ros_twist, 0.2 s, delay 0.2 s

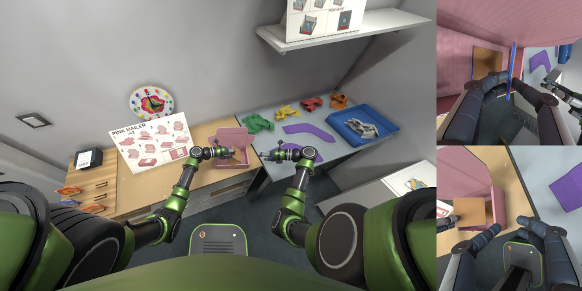R 534 -267 920, 36 45 -82, 4 -88 -47, 26, tips 0 -22 146, 12 21 147, -12 21 147. L 554 -78 911, 29 -66 -69, 5 -71 70, 0, tips 0 10 145, 12 -8 147, -12 -8 146. Base. Camera 105 0 1686, 55 1 -83, 1 -100 0

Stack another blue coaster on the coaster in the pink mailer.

right_twist: {linear: {x: 0.000, y: 0.000, z: 0.000}, angular: {x: 0.00, y: 0.00, z: 0.00}}
right_gripper: {position: 0.026}
right_thumb: {thumb_x: 0.000, thumb_y: 0.000, thumb_z: 0.000}
right_index: {index_x: 0.000, index_y: 0.000, index_z: 0.000}
right_middle: {middle_x: 0.000, middle_y: 0.000, middle_z: 0.000}
left_twist: {linear: {x: -0.004, y: -0.001, z: 0.001}, angular: {x: 0.00, y: 0.00, z: 0.00}}
left_gripper: {position: 0.000}
left_thumb: {thumb_x: 0.000, thumb_y: 0.000, thumb_z: 0.000}
left_index: {index_x: 0.000, index_y: 0.000, index_z: 0.000}
left_middle: {middle_x: 0.000, middle_y: 0.000, middle_z: 0.000}
cmd_vel: {linear: {x: 0.000, y: 0.000}, angular: {z: 0.00}}
